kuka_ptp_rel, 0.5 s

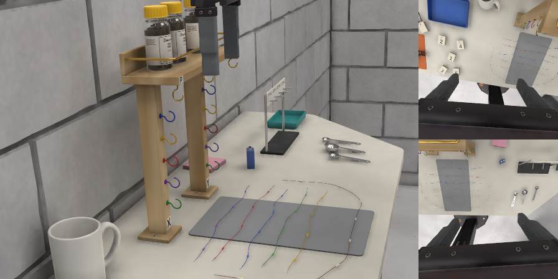R joints -16 136 27 116 -71 40 141, 418 -296 1257, 0 0 -100, 0 -100 0, 110. L joints 119 31 -109 97 -84 24 153, 494 136 1200, 0 0 -100, 0 -100 0, 110. Torso joints 873. Camera 301 915 1338, 26 -92 -30, -97 -25 -5

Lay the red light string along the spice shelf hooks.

R: PTP_REL {A1 0.25, A2 0.02, A3 -0.03, A4 -0.06, A5 -0.21, A6 0.29, A7 -0.19}
L: PTP_REL {A1 2.19, A2 -3.38, A3 -4.46, A4 1.29, A5 5.60, A6 1.97, A7 -3.56}
L: GRIP(92.0)
SET_torso({t1 -1.5})
